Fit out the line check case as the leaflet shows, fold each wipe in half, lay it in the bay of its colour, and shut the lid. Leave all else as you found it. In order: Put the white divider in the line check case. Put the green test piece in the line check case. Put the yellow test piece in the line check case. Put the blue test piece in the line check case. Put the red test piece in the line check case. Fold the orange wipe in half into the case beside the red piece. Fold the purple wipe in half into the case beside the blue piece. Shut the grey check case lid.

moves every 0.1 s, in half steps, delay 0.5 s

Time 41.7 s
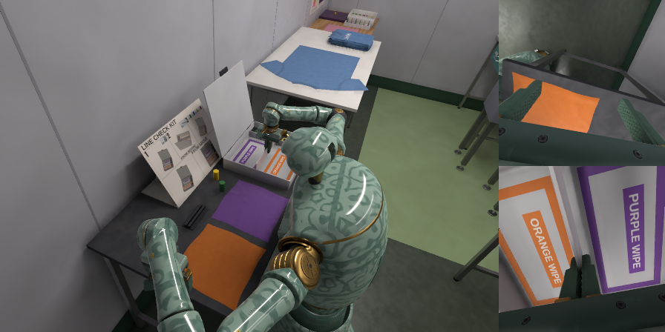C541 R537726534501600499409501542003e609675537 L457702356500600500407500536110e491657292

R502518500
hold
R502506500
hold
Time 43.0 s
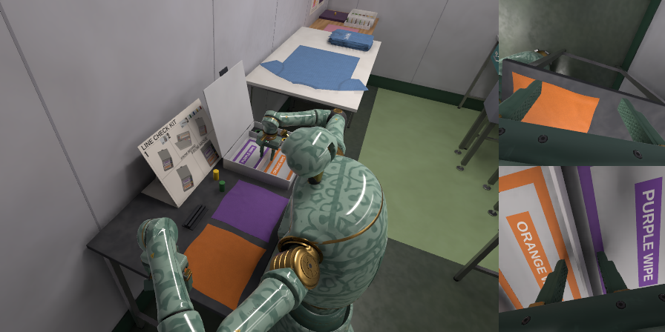C541 R537735534501600499409501542044e609676537 L457702356500600500407500536110e491657292

R465438459506484499500
R451466442510472498500
R439490431509468496500e415448513 Le500500502
R434500424509468496500
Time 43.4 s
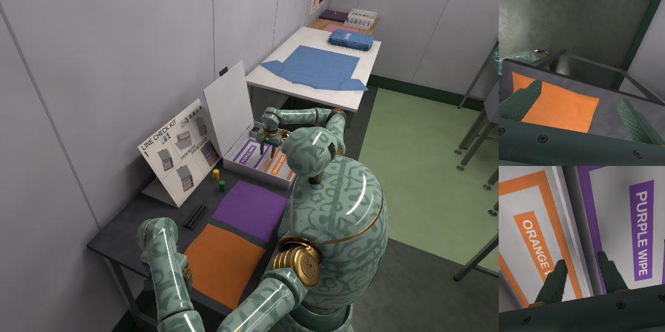C541 R537727533500600499409500542044e609675537 L457702356500600500407500536110e491657292

R433504422510468500500
R433506420510468500500
R431504420508468500500
R431504420509468502500
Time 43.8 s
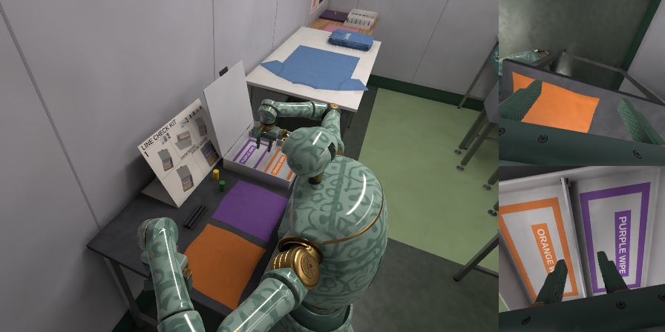C541 R529716524501600505404500528044e595666540 L457702356500600500407500536110e491657293

R431504422509468502500
R431504420509468502500
R431506422509470504500
R434504426509470504500
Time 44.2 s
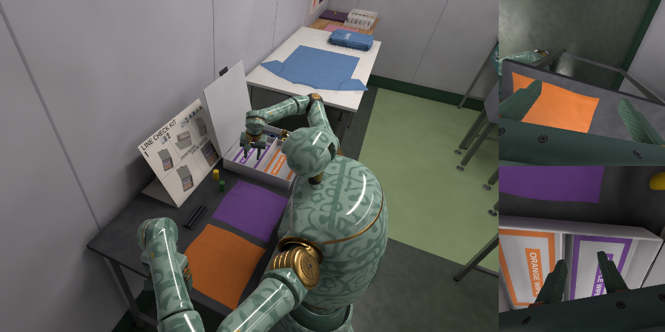C541 R514717507501599513400501505044e571657539 L457702356500600500407500536110e491657293

R446504439507476504500
R460502456505482503500
R480500478
hold
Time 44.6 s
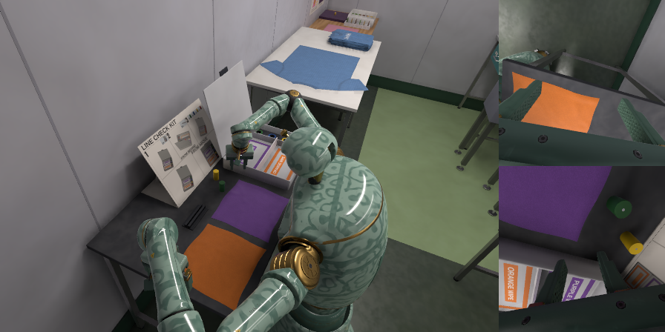C541 R499718490497598520402501481044e548653529 L457702356500600500407500536110e491657293

hold
hold
R497516503
R493532506500498502500
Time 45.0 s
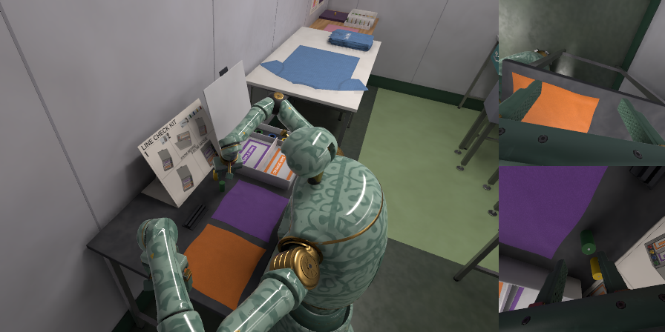C541 R489719478492597524406501466044e537651521 L457702356500600500407500536110e491657293

R492542510
R495544512
R496540509
R498532507500500500500
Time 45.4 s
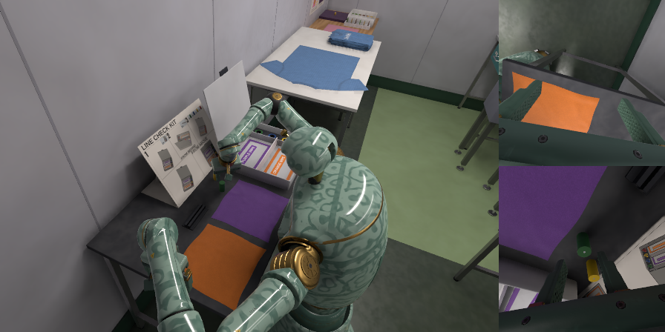C541 R488719478491597524406500465044e536652521 L457702356500600500407500536110e491657292

R499518504
hold
hold
hold
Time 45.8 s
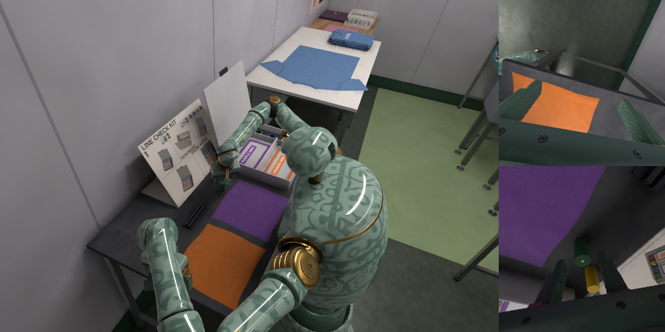C541 R487729480491597524406500465044e535657522 L457702356500600500407500536110e491657292

R500498500500500500460
R500498500500500500460
R502498500500500500474
hold
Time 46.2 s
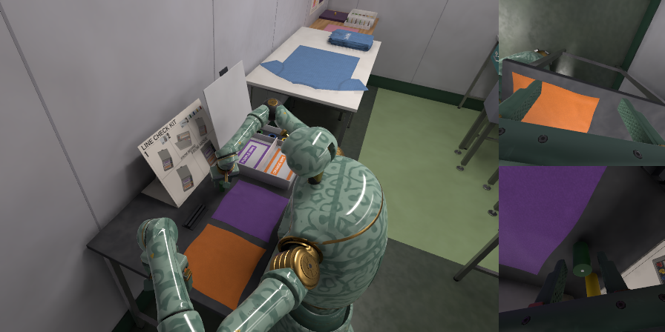C541 R486732481491597524406500465044e535659522 L457702356500600500407500536110e491657292

hold
R500500500
hold
hold
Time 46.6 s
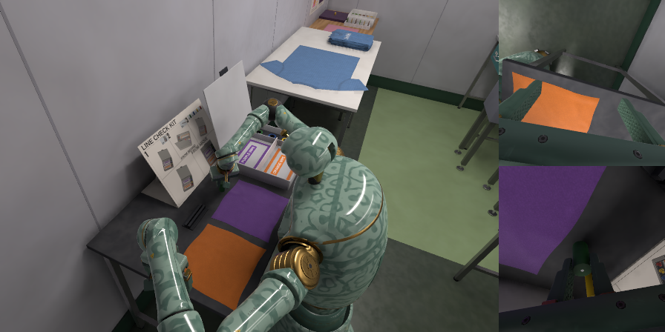C541 R486732481491597524406500465023e535659522 L457702356500600500407500536110e491657292

R502472500
R502444501
R506420509
R512410522
R522424548500504500500
R531450577502508500500
R538476594501508498500
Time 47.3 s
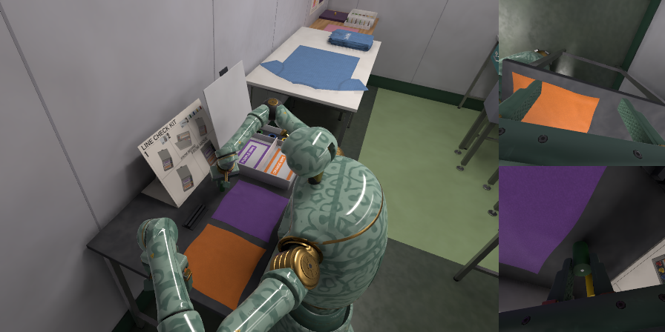C541 R486728481491597524406500465023e536655522 L457702356500600500407500536110e491657292

R541492597500508498500
R541498599500508500500
R543498600502508500500
R542498601502508500500
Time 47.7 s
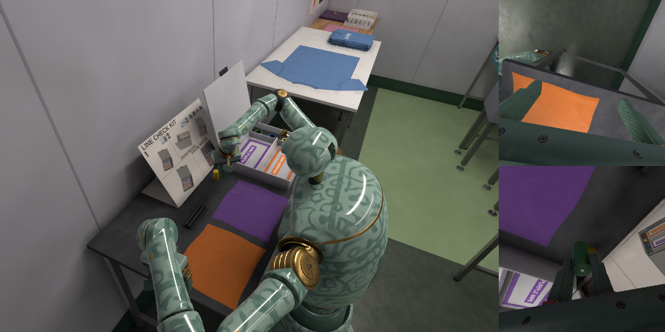C541 R489712489490597524406499466023e548647527 L457702356500600500407500536110e491657292

R541500599502508500500
R542500601502508500500
R542500601502508500500
R541500599502506500500
